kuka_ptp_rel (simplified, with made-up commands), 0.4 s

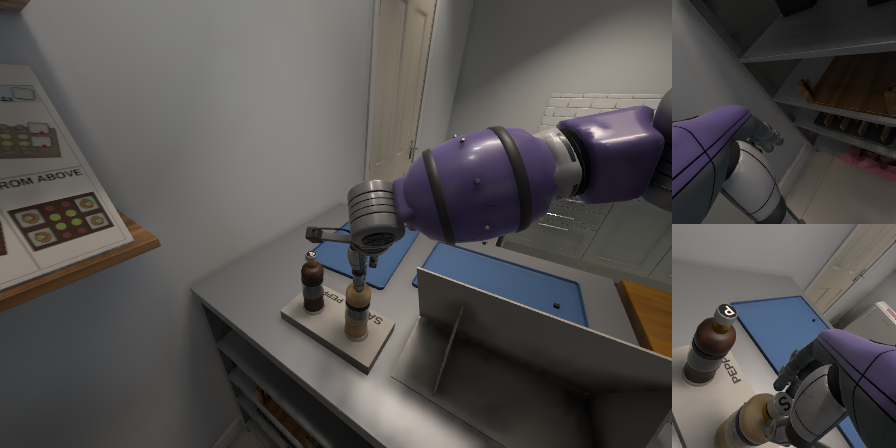R joints 132 30 -122 111 67 -67 98, 509 -94 1097, 0 -1 -100, 98 -20 0, 31, tips 15 23 125, 24 70 126, 6 70 126, -10 40 66. L joints -7 5 -7 90 -22 -37 40, 303 200 654, 0 -1 -100, -96 -30 0, 96, tips 15 12 123, 21 -106 124, 4 -106 125, -13 -107 122. Torso joints 509. Base. Head -6 29. Camera 129 -9 1431, 87 -9 -48, -10 -100 0

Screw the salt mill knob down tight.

R: PTP_REL {A1 -1.32, A2 9.62, A3 -0.20, A4 -3.35, A5 14.06, A6 24.18, A7 -53.51}
R: GRIP(31.8)
L: PTP_REL {A1 -0.01, A2 0.01, A3 0.01, A4 -0.06, A5 0.01, A6 0.04, A7 0.01}
